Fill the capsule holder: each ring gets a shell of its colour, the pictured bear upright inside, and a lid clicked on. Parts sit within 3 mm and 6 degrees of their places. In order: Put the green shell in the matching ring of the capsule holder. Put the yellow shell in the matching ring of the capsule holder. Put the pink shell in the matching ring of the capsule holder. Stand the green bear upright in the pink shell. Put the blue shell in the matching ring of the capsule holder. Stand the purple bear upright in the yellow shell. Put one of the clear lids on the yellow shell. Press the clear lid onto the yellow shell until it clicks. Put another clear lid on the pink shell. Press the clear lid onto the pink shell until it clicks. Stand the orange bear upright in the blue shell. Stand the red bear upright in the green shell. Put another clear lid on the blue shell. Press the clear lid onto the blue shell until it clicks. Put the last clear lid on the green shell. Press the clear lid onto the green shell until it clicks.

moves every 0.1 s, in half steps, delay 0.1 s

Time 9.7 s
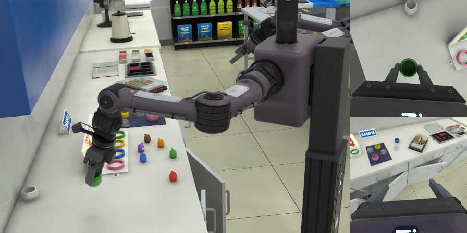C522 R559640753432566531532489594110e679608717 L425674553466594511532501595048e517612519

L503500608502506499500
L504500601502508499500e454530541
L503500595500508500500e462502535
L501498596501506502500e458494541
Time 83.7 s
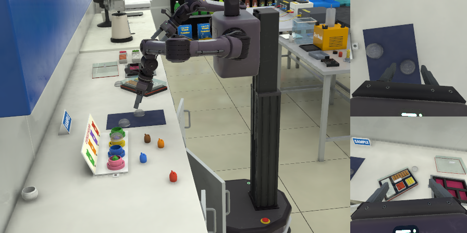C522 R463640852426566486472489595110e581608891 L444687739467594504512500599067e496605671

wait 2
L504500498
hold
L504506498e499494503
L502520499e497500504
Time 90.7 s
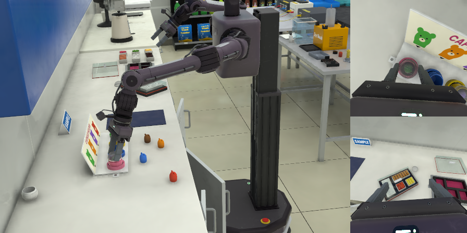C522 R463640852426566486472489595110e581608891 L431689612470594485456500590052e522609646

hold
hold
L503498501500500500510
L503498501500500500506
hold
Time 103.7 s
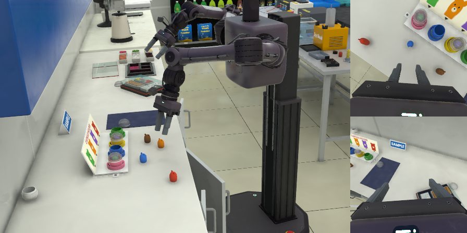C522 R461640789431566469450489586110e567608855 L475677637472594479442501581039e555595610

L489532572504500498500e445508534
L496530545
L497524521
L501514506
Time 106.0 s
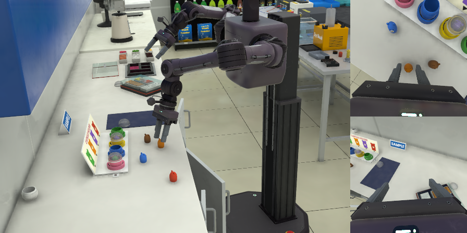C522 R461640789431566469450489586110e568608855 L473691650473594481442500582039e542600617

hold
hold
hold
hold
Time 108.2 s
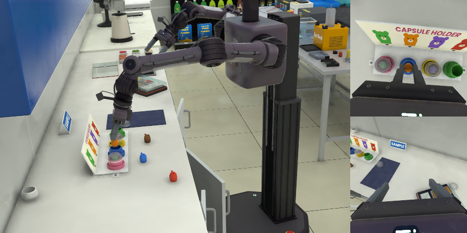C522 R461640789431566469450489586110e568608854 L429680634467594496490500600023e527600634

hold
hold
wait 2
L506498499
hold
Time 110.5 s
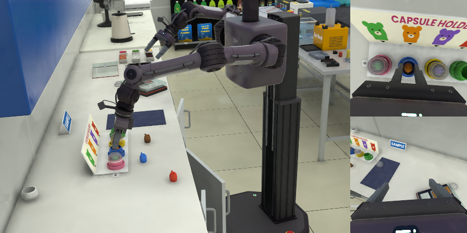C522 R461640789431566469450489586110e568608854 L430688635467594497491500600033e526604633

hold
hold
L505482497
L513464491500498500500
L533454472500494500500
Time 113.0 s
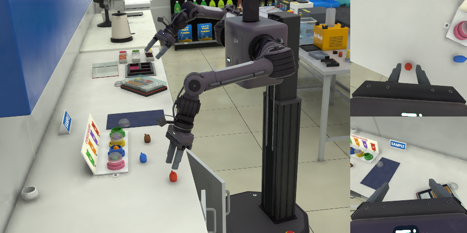C522 R461640789431566469450489586110e567608855 L485685584469594486458500591039e579603600

hold
L499498503
hold
hold
hold
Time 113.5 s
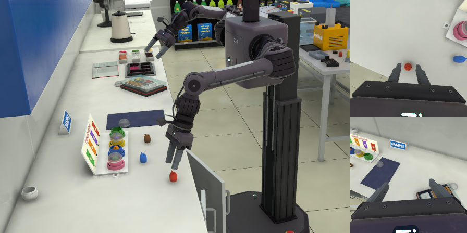C522 R461640789431566469450489586110e567608855 L485685584469594486458500591039e579603600

L501514502501502502500
L501530502501504502500e496520497
L503532501
L503524501
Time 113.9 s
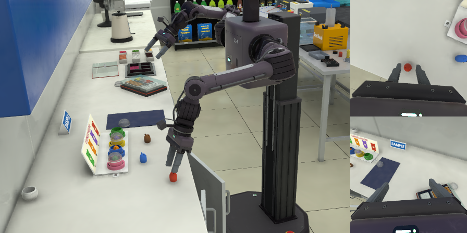C522 R461640789431566469450489586110e567608855 L485689584468594486460499592039e579605600

L503510501
hold
L503498501
L503500501500500500480
hold
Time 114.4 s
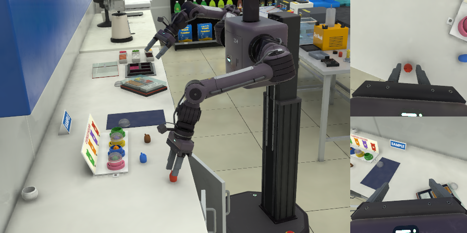C522 R461640789431566469450489586110e567608855 L485691584468594486460499592039e579606600

hold
hold
hold
hold
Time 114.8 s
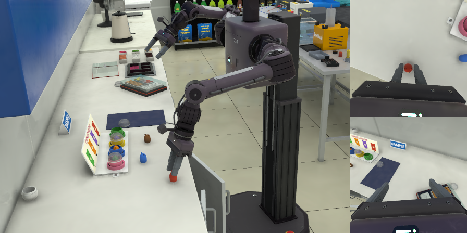C522 R461640789431566469450489586110e567608855 L485692584468594487460499592024e579606600

hold
L501498502498500501494
hold
hold
hold
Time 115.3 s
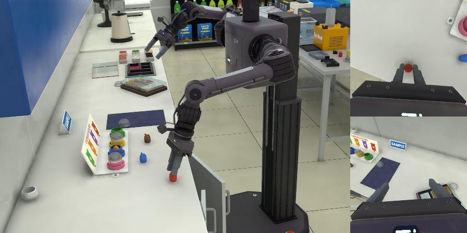C522 R461640789431566469450489586110e567608855 L485692584468594486460500592023e579607600

L501478502
L497454508
L485436528500504500500
L471428550500506500500
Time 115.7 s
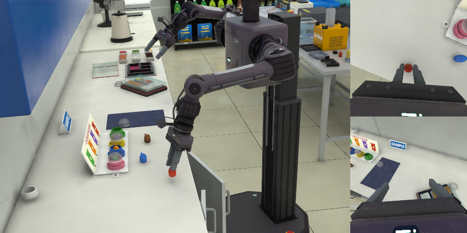C522 R461640789431566469450489586110e567608855 L484685586468594486460500592023e580605600

L457438571499508498500
L448460584499508498500
L442478590500508500500e437474521
L443488591501510502500e434478524
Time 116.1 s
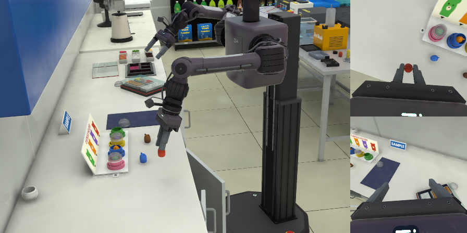C522 R461640789431566469450489586110e567608855 L474674602468594487465501594023e571600602

L443488591501510502500e432480530
L446490592500508500500e428488534
L446490592500508500500e428490539
L445494590500510500500e430490544
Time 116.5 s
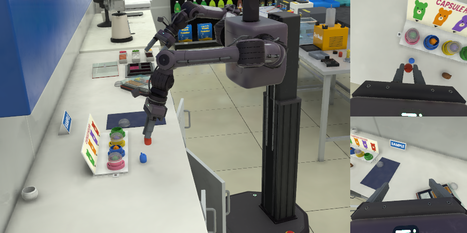C522 R461640789431566469450489586110e567608854 L461672622467594490472500596023e557596609

L443492591501510502500
L443490591501508502500
L445490590500508500500
L445490590500508500500
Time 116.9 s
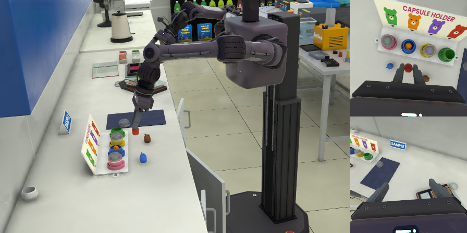C522 R461640789431566469450489586110e567608855 L448671642466594492479500598023e542594619

L444492589501510502500
L445492590501510502500
L446498588501508502500
L449508586500508500500
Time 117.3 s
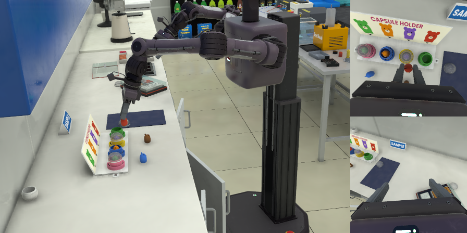C522 R461640789431566469450489586110e567608854 L435669663466594495485500599023e528594635

L456524573500508500500
L466538557499506503500
L479538530
L494530510
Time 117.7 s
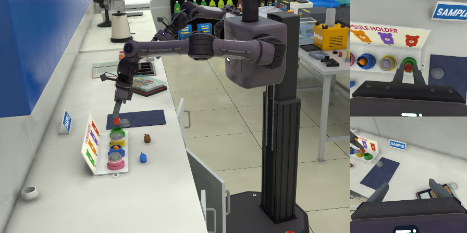C522 R461640789431566469450489586110e567608855 L426675677465594496490500600023e519599651

L502518499
L504510500
hold
hold
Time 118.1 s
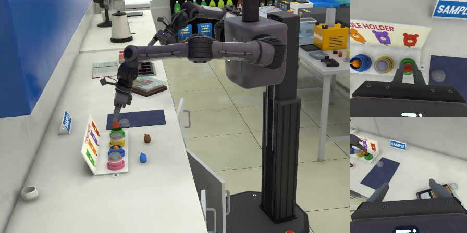C522 R461640789431566469450489586110e567608855 L425680679465593496490500600023e518602653

hold
hold
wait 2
L504498496
hold
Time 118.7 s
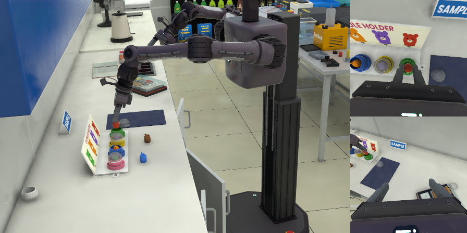C522 R461640789431566469450489586110e567608855 L425680679465593496490500600023e518602653

hold
L504498498
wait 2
L504512498
L504526498
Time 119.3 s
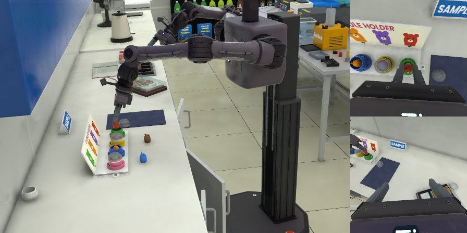C522 R461640789431566469450489586110e567608855 L425680678465593496490500600023e518602653

L504532498
L504530498
L504522500e496508509
L504512500
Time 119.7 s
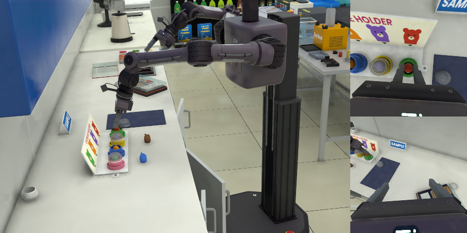C522 R461640789431566469450489586110e567608855 L425687678465594496490500600023e517605653

L504504500
hold
L504498498
hold
L502498499502500499510
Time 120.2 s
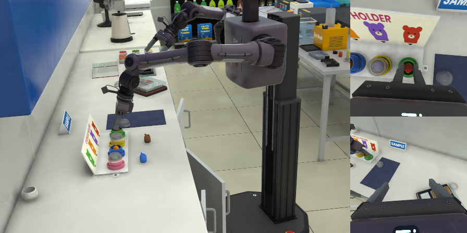C522 R461640789431566469450489586110e567608855 L425688678465593496490500600023e517605653

hold
hold
hold
hold
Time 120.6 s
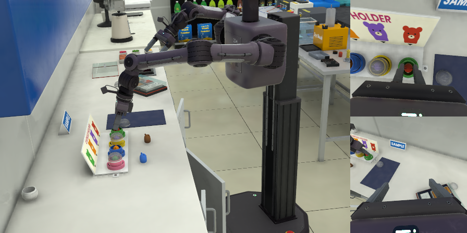C522 R461640789431566469450489586110e567608855 L425688678465594497490499600030e517605653

hold
hold
L504498498
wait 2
L504480503500504500500
L504462513500508500500
L508454543498516501500
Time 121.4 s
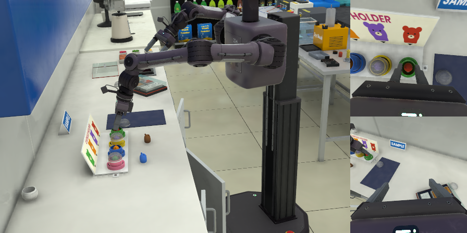C522 R461640789431566469450489586110e567608855 L425687679465594497492500600033e517605653

L512458577499522503534
L514478598501526502500
L513502601500526500500
L513522592500524500500
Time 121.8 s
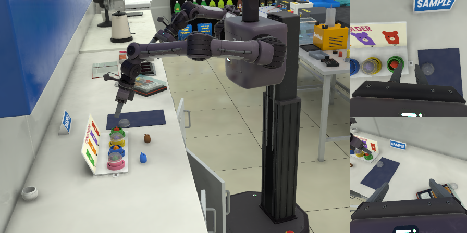C522 R461640789431566469450489586110e568608855 L426679691464593501504500600033e517600657

L511532575501524502500
L507532546501518502500
L504524518
L504512504
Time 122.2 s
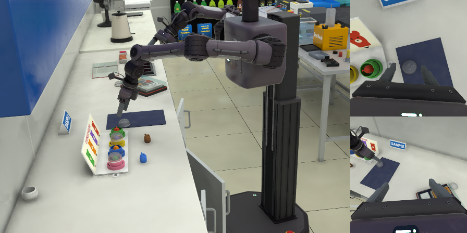C522 R461640789431566469450489586110e567608855 L428685710465593508524500597067e515604665

L504502500
L504498498500502500500
hold
hold
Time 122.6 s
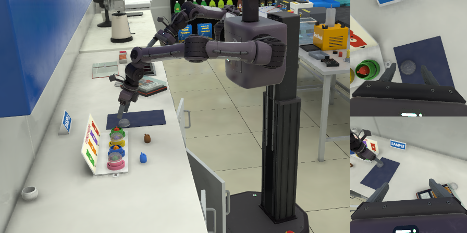C522 R461640789431566469450489586110e567608855 L429687711465593509525500597067e515605665

L504512498
L504528498
L504538498
L504540498
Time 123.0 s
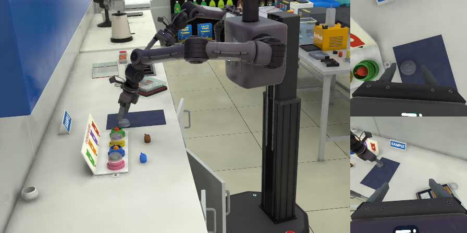C522 R461640789431566469450489586110e567608855 L429689711465593509525500597067e514606666

L502532499
L502518499501500502500
L504506500
hold
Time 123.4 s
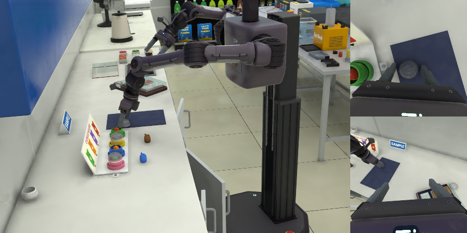C522 R461640789431566469450489586110e567608855 L428697711465593509525500597067e514610666

L504498498
L504498498500500500479
hold
hold
hold
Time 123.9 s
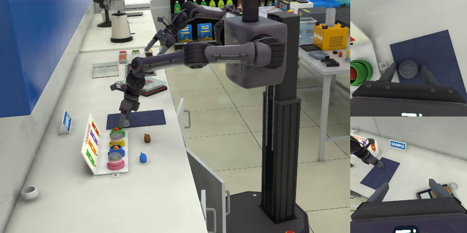C522 R461640789431566469450489586110e567608855 L429698711465593509525500597067e514611666

hold
hold
hold
hold
L503480496500500500495
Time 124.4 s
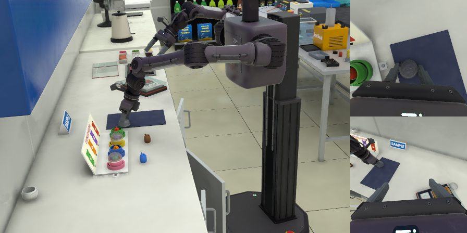C522 R461640789431566469450489586110e567608855 L429698711465593509525500597050e514611666

L502460495500498500500
L502436481500492500500
L504422464500486500500
L504424442500484500500
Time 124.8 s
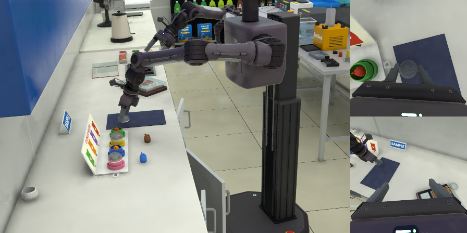C522 R461640789431566469450489586110e567608855 L428690710464593508522500597049e514606664

L504440419500482500500
L504462406502482499500
L503482400502482499500
L503492398500484500500e516490456
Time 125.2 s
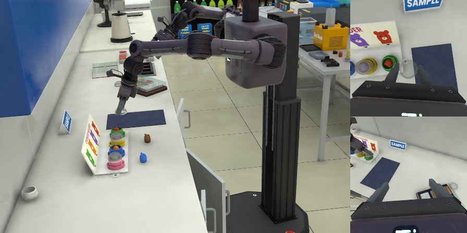C522 R461640789431566469450489586110e567608855 L429677693464593504509500600049e518599654

L503494398498484501500
L505496399498482501500
L506498396500482500500
L503498395500484500500
